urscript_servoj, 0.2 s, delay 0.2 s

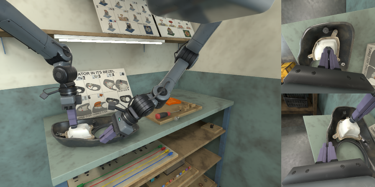R joints 41 5 -120 86 20 -42 -151, 278 195 896, 43 63 -65, 90 -22 38, 6. L joints 72 46 -110 95 -58 -14 27, 425 274 938, -1 -1 -100, 94 -33 0, 8. Torso joints 621. Base. Camera -224 364 1217, 79 -55 -26, -58 -82 -2
servoj([0.7105, 0.0879, -2.0937, 1.5023, 0.3575, -0.7350, -2.6431]) # right
rq_move(238) # right
servoj([1.2636, 0.8017, -1.9226, 1.6511, -1.0090, -0.2457, 0.4730]) # left
rq_move(234) # left
set_torso([0.621])
set_base([0.000, 0.000, 0.0000])

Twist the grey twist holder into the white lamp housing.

servoj([0.7105, 0.0841, -2.0991, 1.4967, 0.3661, -0.7365, -2.6493]) # right
rq_move(254) # right
servoj([1.2597, 0.7996, -1.9230, 1.6464, -1.0050, -0.2465, 0.4706]) # left
rq_move(255) # left
